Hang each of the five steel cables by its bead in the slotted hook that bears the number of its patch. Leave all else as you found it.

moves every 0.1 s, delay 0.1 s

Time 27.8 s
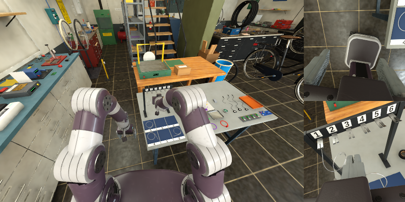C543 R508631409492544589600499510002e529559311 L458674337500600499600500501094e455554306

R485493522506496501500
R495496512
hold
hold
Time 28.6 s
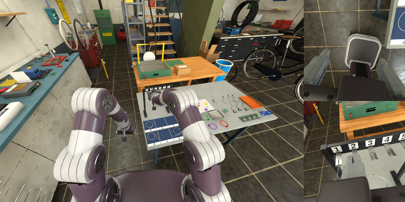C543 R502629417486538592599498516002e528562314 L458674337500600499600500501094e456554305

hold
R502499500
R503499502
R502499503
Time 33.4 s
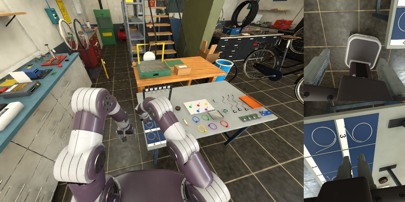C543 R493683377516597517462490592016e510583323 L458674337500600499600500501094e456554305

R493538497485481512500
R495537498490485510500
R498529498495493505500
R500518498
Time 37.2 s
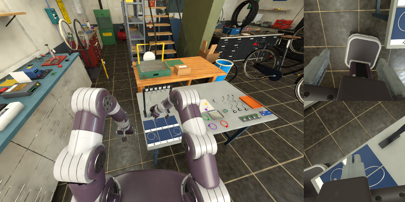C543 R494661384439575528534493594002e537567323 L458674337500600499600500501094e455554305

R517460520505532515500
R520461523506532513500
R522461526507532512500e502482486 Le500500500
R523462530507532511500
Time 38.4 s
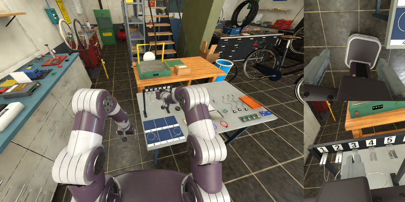C543 R513630419470538588595504530002e538562317 L458675337500600499600500501094e455555305

hold
hold
hold
R499499499
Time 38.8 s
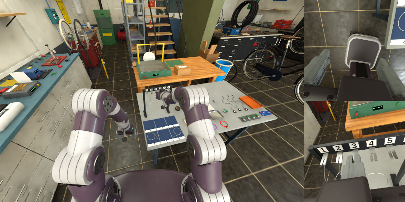C543 R513629419470537588595504531002e538562318 L458675337500600499600500501094e455555305

R499499499
hold
hold
R499499502
R498499505
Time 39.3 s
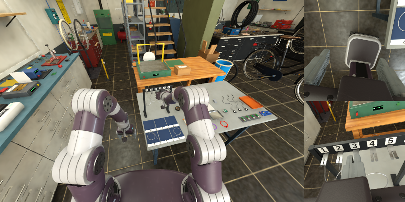C543 R513629419470537588595504531002e538562318 L458675337500600499600500501094e455555305

R498499507
R498499508
R498500509
R499501509
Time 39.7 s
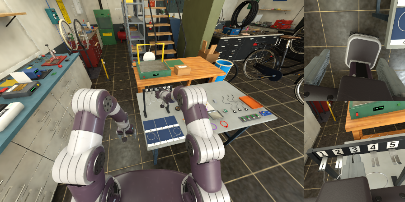C543 R511630423470537588595504531002e537565320 L458675337500600499600500501094e455555305

R499501506
R499502503
hold
hold
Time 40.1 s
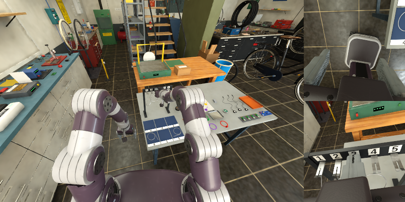C543 R511631426470537588595504531002e537567322 L458675337500600499600500501094e455555305

hold
hold
hold
R501499498
hold
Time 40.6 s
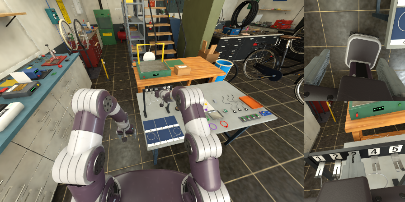C543 R511631426470537588595504531002e537567322 L458675337500600499600500501094e455555305

hold
hold
hold
hold
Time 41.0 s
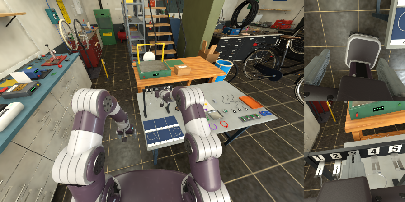C543 R511631426470537588595504531002e537566322 L458675337500600499600500501094e455555305

hold
hold
R500499499500500500514
hold
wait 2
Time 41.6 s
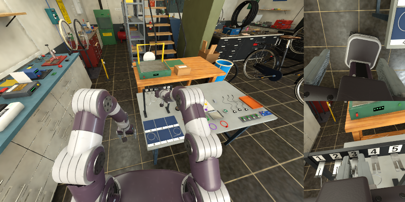C543 R511631426470537588595504531016e537567322 L458675337500600499600500501094e455555305

R501499496
R505497485498500499500
R508496471495501500500
R511499456489503506500
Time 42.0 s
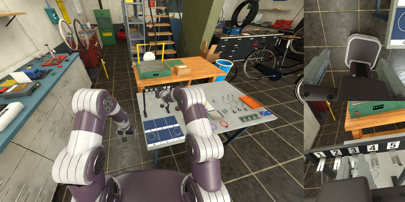C543 R513630420471540587595505530016e538562318 L458675337500600499600500501094e456555305

R511504449483505513500
R507509456480508520500
R503512466479511524500
R501513473478513525500
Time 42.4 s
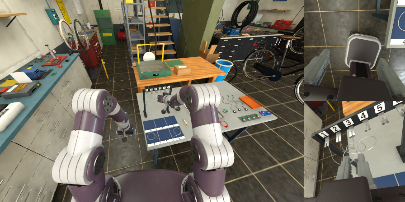C543 R516634402466553577591538514016e541554310 L458675337500600499600500501094e455555306

R500515474477513524500
R500516473477514522500
R501516474477515520500
R500518474476517518500
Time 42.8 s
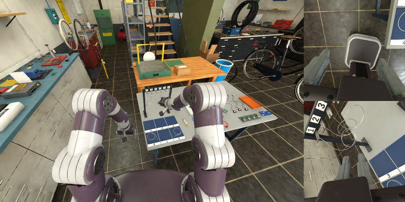C543 R516640392460563566575564483016e542552308 L458675337500600499600500501094e455555305

R500519475475518517500
R499520477475518515500
R499520478476519513500
R499521478476520510500
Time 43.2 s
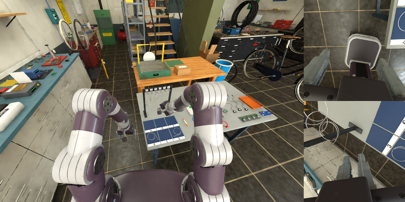C543 R515650381458576549543564437016e543552310 L458675337500600499600500501094e455555305

R499521478477521509500
R499521479478521507500
R500521480478522505500
R500522482479523503500
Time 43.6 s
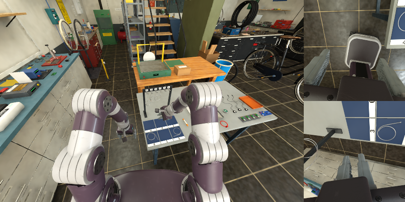C543 R515660372462586533512540409016e541555313 L458675337500600499600500501094e455555306

R499523482480523501500
R499523482481524499500
R500522483483524497500
R500522484485524496500
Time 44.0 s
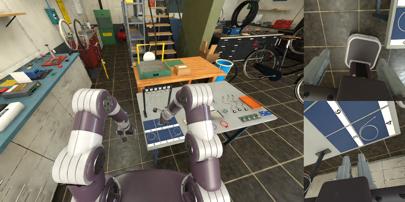C543 R514671365471594518478512403016e537559317 L458675337500600499600500501094e455555305

R500523485487525495500
R500524486489525494500
R500524486490525493500
R500524488492525492500
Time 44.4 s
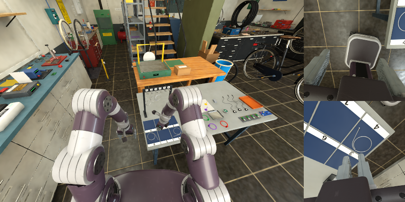C543 R514682359485599508444498417016e532565321 L458675337500600499600500501094e455555305

R500526489494524491500
R499532488495523491500
R499536489496520492500
R500531492497511495500
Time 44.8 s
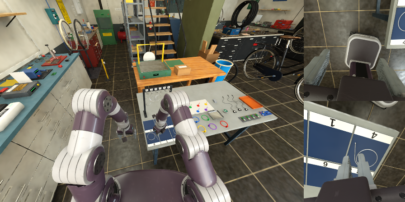C543 R514696354499600501419500441016e524576326 L458675337500600499600500501094e456555305

R501523495498503498500
R501512497
hold
hold
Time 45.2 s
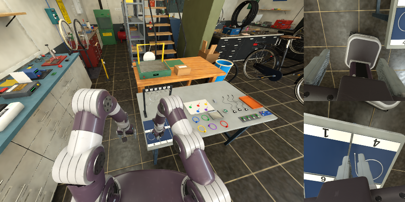C543 R514703353501600499418500443016e522582328 L458675337500600499600500501094e455555305

hold
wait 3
R500499500
hold
hold
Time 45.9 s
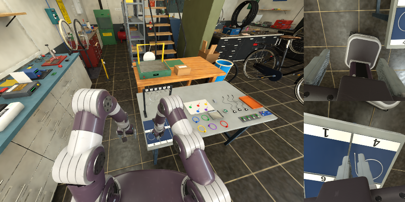C543 R514703353501600499418501443016e522582328 L458675337500600499600500501094e456555305

R501500499500501500500
R502507497500504500500
R503515495500507500500
R502518495500507500500
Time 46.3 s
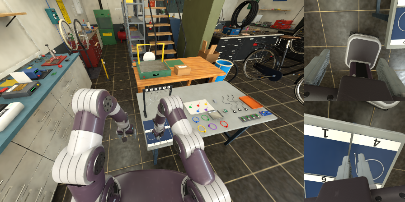C543 R515705353501600499416500446016e522585330 L458675337500600499600500501094e456555305

R501517497500504500500
R501513497
R501508499
R500504499
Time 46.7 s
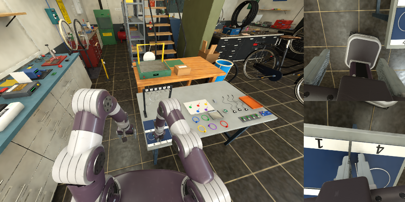C543 R515712352501600498413500451016e522590331 L458675337500600499600500501094e456555305

R500500499
hold
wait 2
R500501499
R500502499
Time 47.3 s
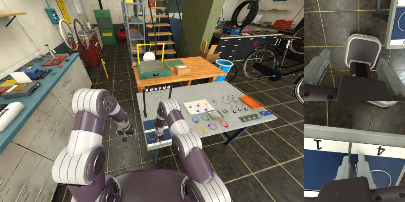C543 R515713352501600499413500451016e522590331 L458675337500600499600500501094e456555305

hold
hold
R500501499
R500500499500500500484
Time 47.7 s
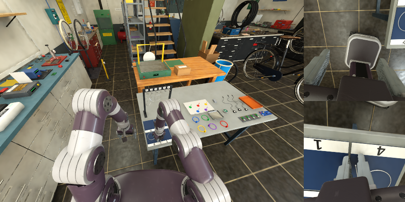C543 R515713352501600499413500451016e522590332 L458675337500600499600500501094e455555306

hold
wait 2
R501498499
R501488500501501500500
R501474502503500501500
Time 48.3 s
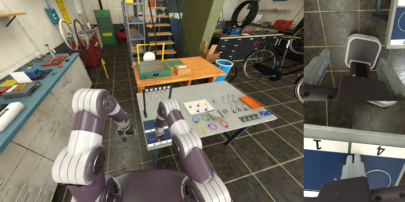C543 R515712352501600499413500451002e522588331 L458675337500600499600500501094e456555305

R501459506506495501500
R502450509509488501500
R502454511510478500500
R502463512511470498500
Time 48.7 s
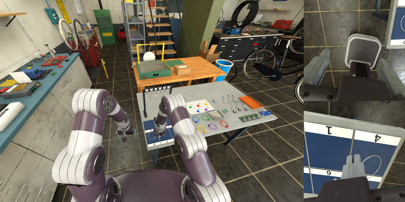C543 R516694355499599510420505441002e525571323 L458675337500600499600500501094e456555305

R502467513512466497500
R502468514512466497500
R502468515513467496500
R502469516514467495500
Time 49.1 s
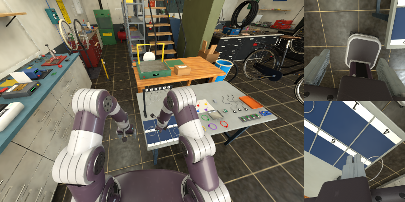C543 R517679361494596527459523411002e530561316 L458675337500600499600500501094e456555305

R503469517515468494500
R504470518516469492500
R503470519517470490500
R504471520517470489500
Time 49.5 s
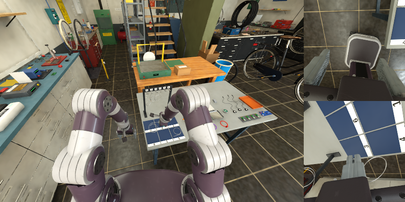C543 R518666370487589544508545411002e535556306 L458675337500600499600500501094e455555305

R504472522517471488500
R504473524518472486500
R504473524519473485500
R504473524519474484500
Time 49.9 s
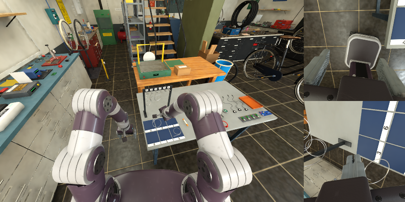C543 R520653380481578560554559440002e539557301 L458675337500600499600500501094e455555306

R504475525519475482500
R504476527520476481500
R503477528520477481500
R503478528520478480500
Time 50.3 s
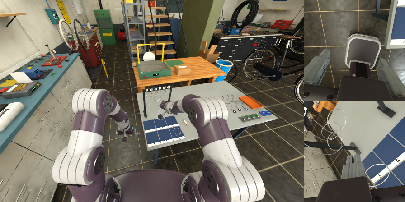C543 R522643392476565572585550483002e542560299 L458675337500600499600500501094e455555306

R503479529521479478500
R502480530521481479500
R501481538520485482500
R500482545519490486500
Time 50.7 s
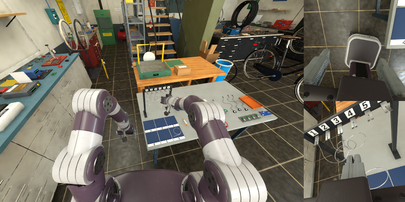C543 R523634406471550582596518522002e544568303 L458675337500600499600500501094e455555306

R498488539514495493500
R497495527508499499500
R498498512
R500498502
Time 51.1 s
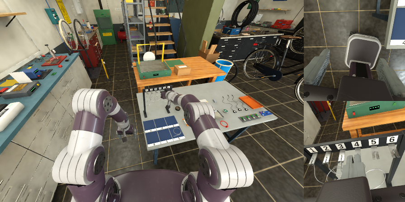C543 R522630421470538587595504531002e543575310 L458675337500600499600500501094e455555305

hold
R500500499500500500500
hold
hold
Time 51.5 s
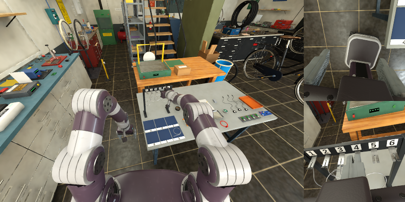C543 R522630422470538587595504531002e543575310 L458675337500600499600500501094e455555306

hold
hold
R501500499
R502501500
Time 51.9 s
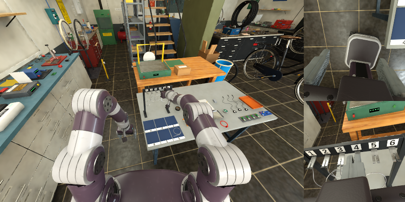C543 R522630422470538587595504531002e544575310 L458675337500600499600500501094e455555305

R501500502
R500499503
R499499505
R498500507
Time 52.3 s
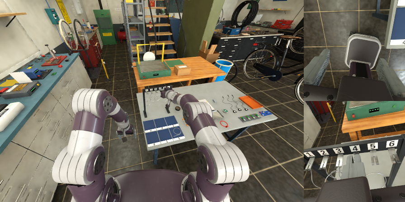C543 R522630424470538587595504531002e544576312 L458675337500600499600500501094e455555305

R498500508
R498501508
R498501506
R499502503
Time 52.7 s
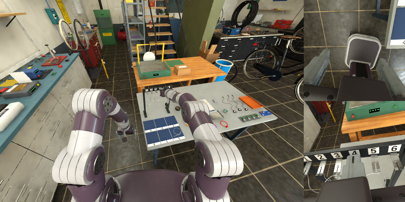C543 R521631428470538587595504531002e543578315 L458675337500600499600500501094e455555305

hold
hold
R500499499
hold
hold
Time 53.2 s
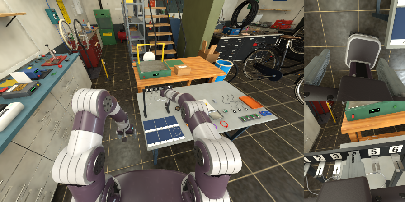C543 R521632428470538587595504531002e543579316 L458675337500600499600500501094e455555305

hold
hold
hold
R500499499500500500514
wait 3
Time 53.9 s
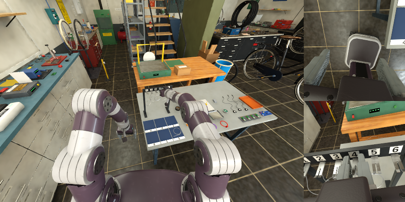C543 R521632428470538587595504531016e543579316 L458675337500600499600500501094e455555305

R503498492
R507496479498501500500
R512497466495501497500
R518502455494502491500
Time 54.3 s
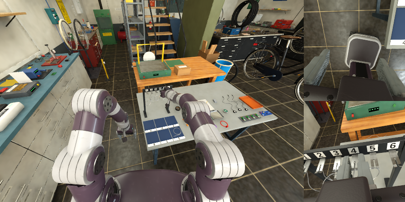C543 R523631422471540587595504530016e544573309 L458675337500600499600500501094e455555305

R519506455495501486500
R515509465496499481500
R513514471495497477500
R513520470493493474500
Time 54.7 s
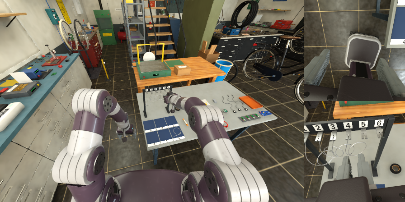C543 R531634406482552584594484530016e544569297 L458675337500600499600500501094e455555306

R515525466489489472500
R516529462486485471500
R516534462484482472500
R515537464482481473500
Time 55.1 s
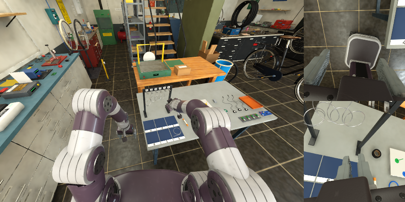C543 R537646391493570571573455551016e544562297 L458675337500600499600500501094e455555306

R514539466481479475500
R513540468480477477500
R512538471481478481500
R509532477484481487500
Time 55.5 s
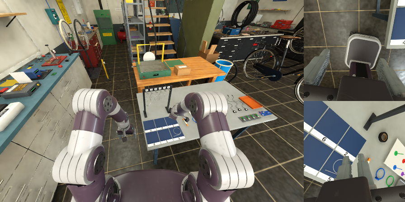C543 R543663377503588547534455582016e544557311 L458675337500600499600500501094e455555306

R508528482487483491500
R508527483487484493500
R507525485487484495500e505516516 Le500500501
R505525487487483498500
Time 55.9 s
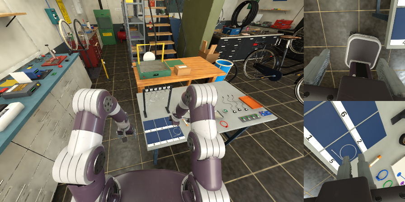C543 R547678369506596529506471595016e545564321 L458676337500600499600500501094e455557306

R503528483486480499500
R504534485487480500500
R506547483485479501500
R504543487488485502500
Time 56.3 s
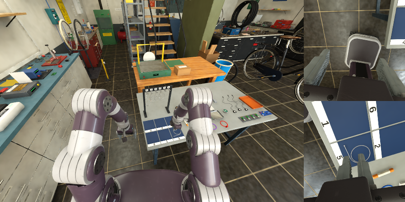C543 R548692363501600508478492597016e548575329 L458675337500600499600500501094e455555306

R502531492494494501500
R501516495498499500500
R500504498
hold
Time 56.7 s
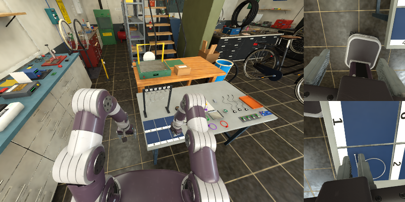C543 R549704360499600499468501595016e549583333 L458675337500600499600500501094e455555305

hold
R498508499
R497516499
R498518499
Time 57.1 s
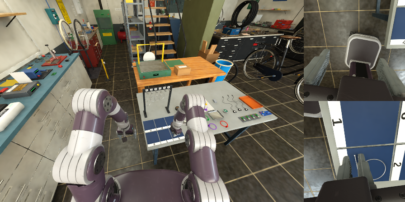C543 R548706360499600499469500595016e548586334 L458675337500600499600500501094e455555306

R499516499
R499512498
R499507499
hold
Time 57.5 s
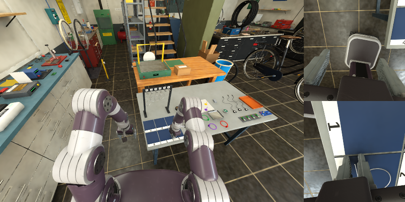C543 R548713360499600499469501595016e548591336 L458675337500600499600500501094e455555305

R500502499500501500500
hold
hold
R500501499
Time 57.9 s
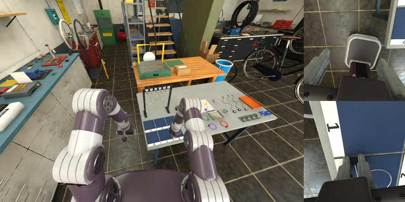C543 R548713360499600500469500595016e548591336 L458675337500600499600500501094e455555306

R500500499500500500484
hold
hold
hold
hold
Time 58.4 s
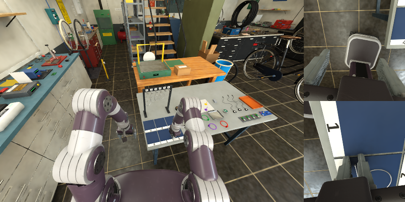C543 R548713360499600500469500595016e548591336 L458675337500600499600500501094e455555306

hold
R500498499
R500488500501500500500
R500474502503501501500
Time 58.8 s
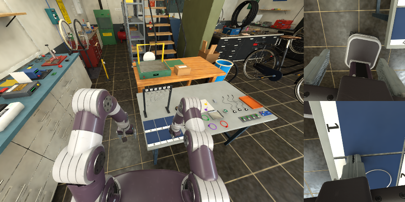C543 R548712360499600500469500595002e548589335 L458675337500600499600500501094e455555305

R498458505504506503500
R497446508505513505500
R496446511505522509500
R495451513505529513500
